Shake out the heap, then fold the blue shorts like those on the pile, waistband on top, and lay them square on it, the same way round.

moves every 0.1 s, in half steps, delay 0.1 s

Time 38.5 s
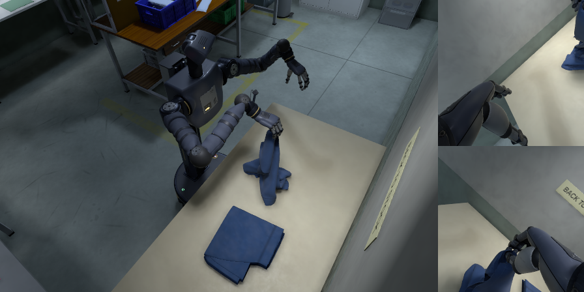C550 R551756480528595488587470461000t517547621i521560625m503560625r488555622l473557609e466739433 L590766573506599484435516574096t515509624i521401626m504397625r488396622l472398603e550781646

R525414512497494490500 L495512488489514493500i500497499m500502500l500501501
R523414510497494490500e517466517 L495512488488514495500m500501500r500501500
R521416508495494490500 L495514486488514495500t500499500i500498499m500502500r500501500
R521420510495494490500 L495514484490514495500i500497499m500501500r500501500
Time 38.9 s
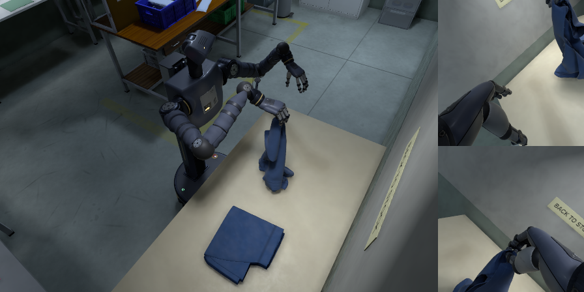C550 R556740482534593487587463466000t517547621i521560625m503560625r488554622l473557609e470731437 L589768570508597476443524578093t515508624i521402626m504398625r488397622l472399604e547790643

R519422510497494490500 L495512486491514493500t500498500i500498499m500502500r500502500l500501500
R517422507497496490500 L495512486489514493500t500495501i500495499
R515422507497496490500 L493514485488514495500t500499500i500497498l500501501
R513420509497494488500 L493514485488514495500t500496501i500495499m500501500r500501500
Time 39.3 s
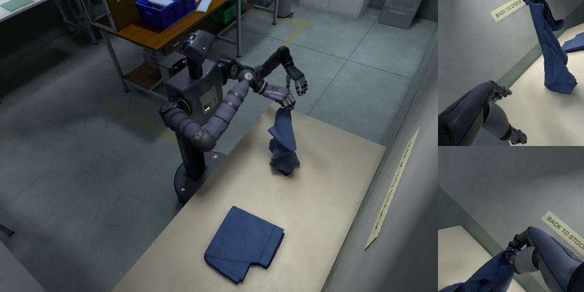C550 R562720484542590485585455471000t517547621i521560625m503560625r488554622l473557609e472723441 L588771566510594466454535582089t515505624i521402627m504400625r488400622l472400604e544797639

R513420507497496488500 L495512486488514495500t500492501i500499499m500502500r500502500l500501501
R515418507497496488500 L495512486488514495500t499500500m500501500r500501500
R515416507497496488500 L495514486489514493500t500502499m500501500r500501500l500501501
R513416507497496488500e512470525 L495514486491514493500t500504499m500501500r500501500
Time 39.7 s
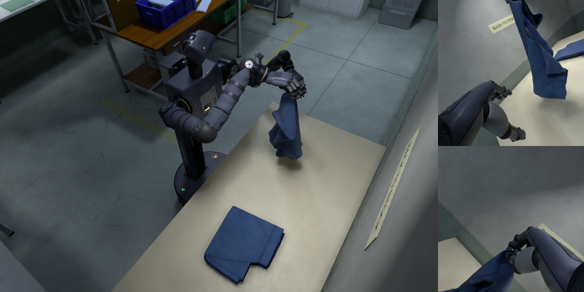C550 R565702485550585485582448475000t517547621i521560625m503560625r488554622l473557609e474715445 L587774562510590457465544583083t515501625i520404627m504401625r488401621l472401605e540803635

R513416507497496488500 L495512486490514495500t500501500m500502500r500502500l500501501
R513420507497496488500 L495512488488514495500
R513422507497496488500 L497512488489514493500t500499500i501495498m500502500r500502500
R511426507497494488500 L497510490488514495500t500493501
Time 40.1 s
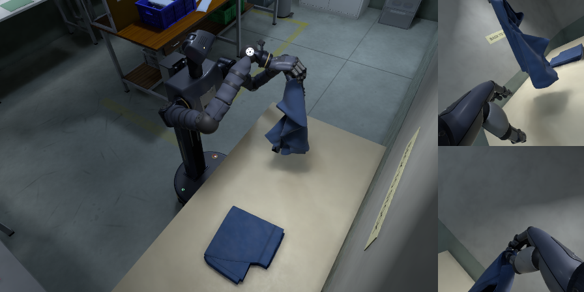C550 R569684487557581485578441479000t517547621i521560625m503560625r488554622l473557609e476708451 L587777559508585449476552582085t515504625i520405627m504403625r488403621l472404606e536808632

R511430507497494488500 L497508490488514495500t500498500i500494498l500499500
R511438507497496488500 L497508492489514493500i500496498m500501500
R510444505497496488500 L497508492489514493500t500501499i500501498m500501500r500501500l500501500
R506452504497496488500 L499508494490514495500t500496500i500495499m500502500l500501500
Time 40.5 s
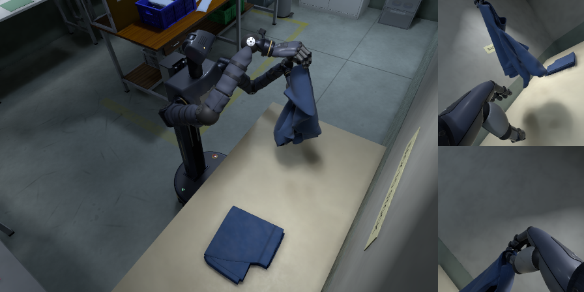C550 R572669488564575486573434483000t517547621i521560625m503560625r488554622l473557609e477701457 L586779556506580441488560579082t515501625i521404627m504405625r488404621l472403606e534811628

R504460502497496488500 L499506494490514495500t500486501i500501500m500505500r500501500
R502478500 Lt500501500i500501499m500501500
R500494500 Li500501499m500499500
R498498502500500498500 L500500500500500500500i500501498
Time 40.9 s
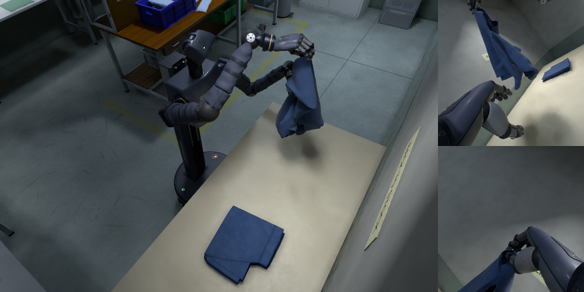C550 R574663489569571486569429486000t517547621i521560625m503560625r488554622l473557609e477699459 L586780555504577436495564576074t515495625i521405627m504407625r488405621l472405606e533813625

hold
hold
hold
hold
